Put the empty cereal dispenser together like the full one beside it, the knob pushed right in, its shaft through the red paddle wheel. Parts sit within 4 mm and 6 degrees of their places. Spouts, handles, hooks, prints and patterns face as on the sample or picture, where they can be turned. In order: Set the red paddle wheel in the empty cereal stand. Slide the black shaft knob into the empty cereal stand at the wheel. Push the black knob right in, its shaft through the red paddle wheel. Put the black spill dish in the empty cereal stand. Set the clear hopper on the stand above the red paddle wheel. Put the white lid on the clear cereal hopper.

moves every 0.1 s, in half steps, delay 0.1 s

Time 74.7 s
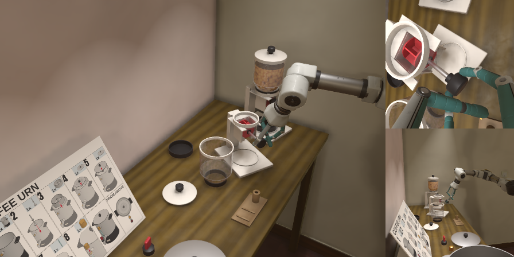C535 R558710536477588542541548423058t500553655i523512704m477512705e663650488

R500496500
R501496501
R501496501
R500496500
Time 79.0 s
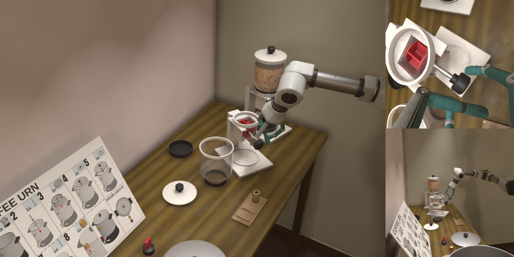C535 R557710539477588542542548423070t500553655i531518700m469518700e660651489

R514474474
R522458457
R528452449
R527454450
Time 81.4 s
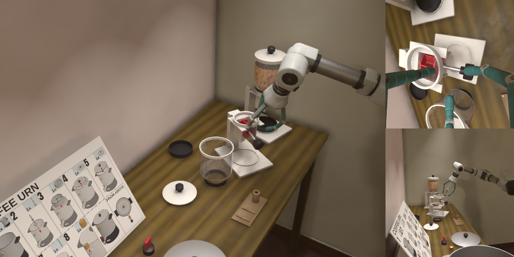C535 R557696539479590539501540408056t500466699i530517700m470517700e658651490

R482474533490542516500
R482480535489542514500
R480490537489540514500
R480500537489540514500
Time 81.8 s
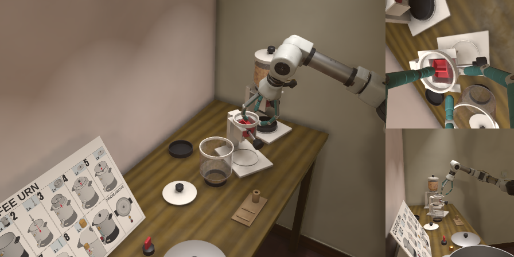C535 R553693546480591537472531409056t500466699i530517700m470517700e648654493

R482508535490540516500
R482510533492540514500
R487512527493534513500
R490510518494526509500
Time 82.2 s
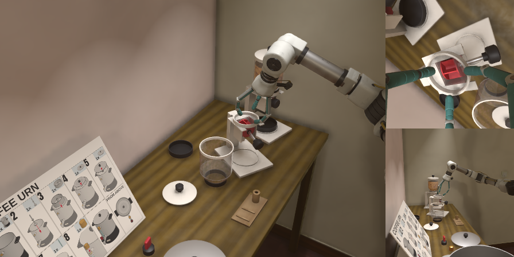C535 R550694552481591536452524416056t500466699i530517700m470517700e644657495

R496506510497516506500
hold
hold
hold
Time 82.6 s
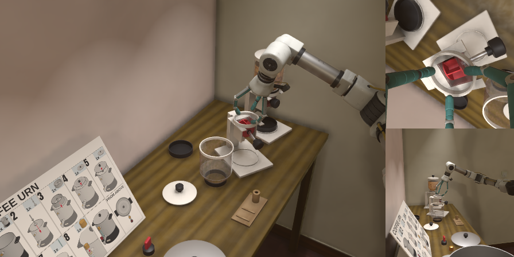C535 R549696554482591536443520420056t500466699i530517700m470517700e641659495

Rt500512500i513508500m510494500
Rt500511501i519511501m511494501
Rt500511501i519511501m511494500
Rt500512500i519511501m511494500
Ri519511500
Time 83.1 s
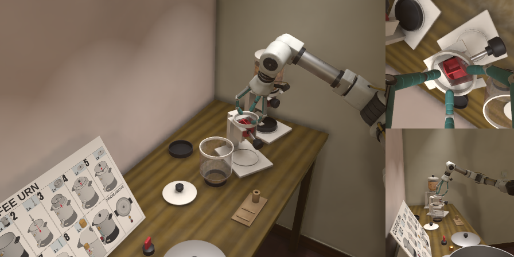C535 R549695554482591536443520420044t500477700i534519700m481511700e641659495

R501502496i519511500
Ri519511501
Ri520511500
hold
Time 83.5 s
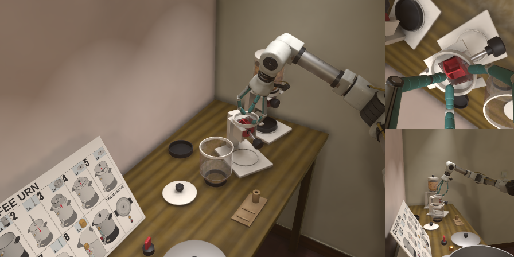C535 R549695554482591536443520420032t500487700i536521699m489506700e641659495

hold
hold
Ri520510500
R501488499i520511497
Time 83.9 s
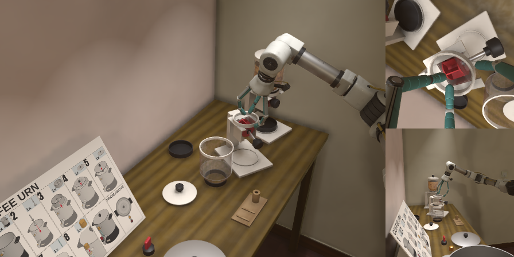C535 R549696554482592536443520420046t500487700i554531699m489506700e641659495

R503472497i515509499
R503468497
Ri506504501
R503488497i506504500
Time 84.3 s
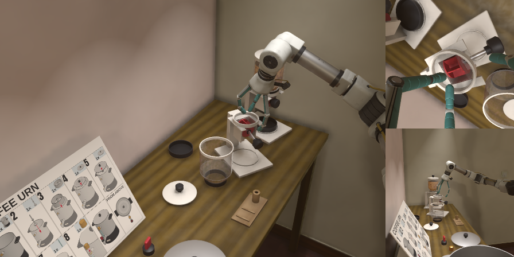C535 R549693554482591536443520420059t500487700i570540698m489506700e640659496

Ri507504500
Ri507504499
Ri507504499
Ri506504500
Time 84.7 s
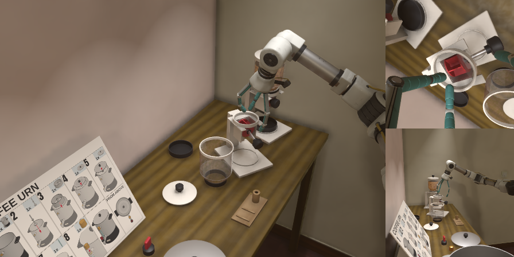C535 R549692554482591536444520420066t500487700i579546698m489506700e639659496

Ri506504499
Ri507504499
Ri508504498
Ri508504498
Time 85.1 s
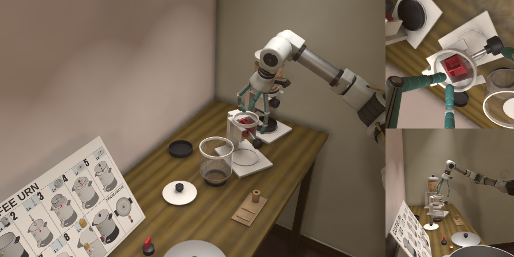C535 R549692554482591536444520420073t500487700i589551696m489506700e639659496

Ri506503498
Ri503502498
hold
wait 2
R500516497
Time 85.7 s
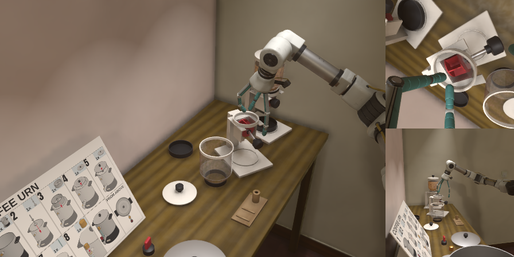C535 R549692554482591536444520420079t500487700i596555693m489506700e639659496

R501534496
R503546497
R503544497
R503538497
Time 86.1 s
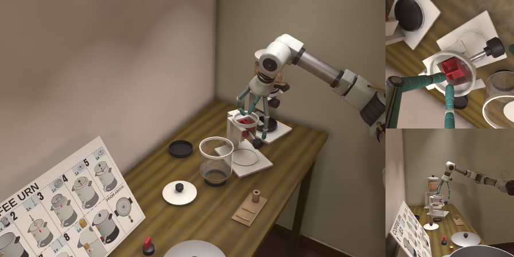C535 R549697554482591536443521420079t500487700i596555693m489506700e641658495

R503534497
R501530496
R501526496
R504522493
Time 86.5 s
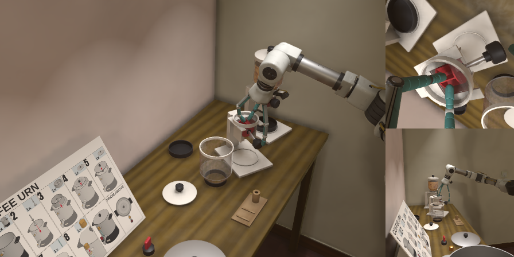C535 R549704554482591536443521420079t500487700i596555693m489506700e644657495

R506518489
R507512490
hold
hold
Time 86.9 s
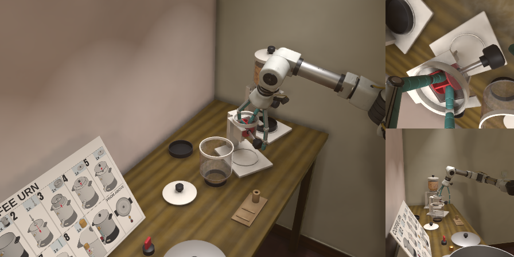C535 R550708553482591536443521420079t500487700i596555693m489506700e646656494

R501496496
hold
Ri493496504
Ri486492506
hold
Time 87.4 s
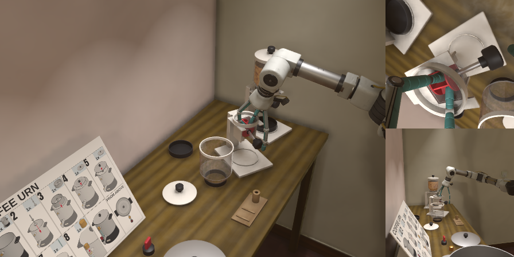C535 R550708553482591536443520420076t500487700i592553695m489506700e646656494

hold
Rt500501499
Ri496498501
Ri494497502
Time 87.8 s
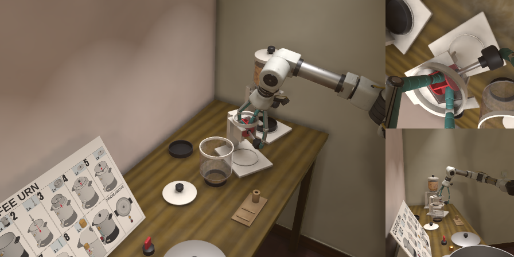C535 R550708553482591536443520420069t500487699i583548699m489506700e646656494

Ri493496503
Rt500500501i492496504
Ri491495504
Rt500500501i491495503
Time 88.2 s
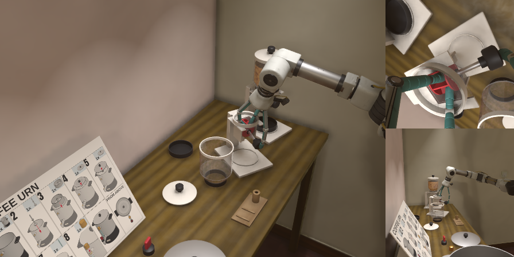C535 R550708553482592536443520420069t500487700i582548700m488506700e646656494

Ri490494503m500501499
Ri491494502
Rt500501499i492495502m501501498
Rt500502498i493495501m502502498
R501496499499500499500t500502499i500500501m502499500
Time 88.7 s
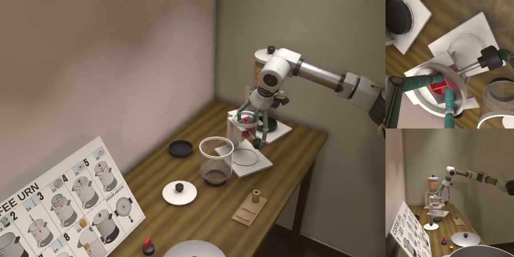C535 R550708553482592536443520420069t500486700i582547699m488506699e646656494

R501494501493500496500t500507498i490494503m507496498
R500492503484500493500t500519493i470483507m522487491
R497492503479500490500t500530487i451472507m535480481
R499492504479500490500t500528486i447470506m535480479
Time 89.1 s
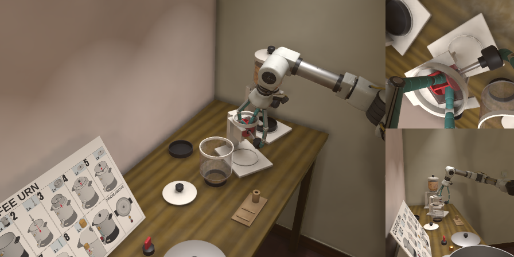C535 R550708553484593533444518419060t500493698i581547700m493504698e643657495

R500494500486500492500t500528487i458476503m535478478
R501494496t500528486i480488500m536474476
Ri493496500m535471475
Rt499525488i493497500m532470477
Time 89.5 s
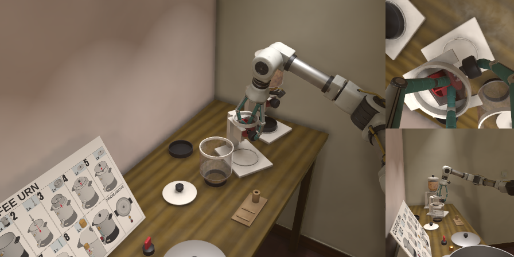C535 R550708554488597522445512418033t500498696i551530706m496506697e635663497

Rt499524489m530469478
Rt500492505i505503500m504495498
Ri509505500m496503500
Rt500491505i512506499m495505500
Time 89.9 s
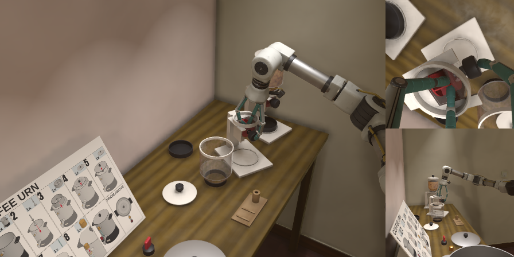C535 R550708553489597523445513418035t500496697i552530706m495505697e635663497

Rt500492504i503502500m496508500
Rt500499500i497498500m499508500
Rt500504498i495497500m503504499
Ri496498500m507500499
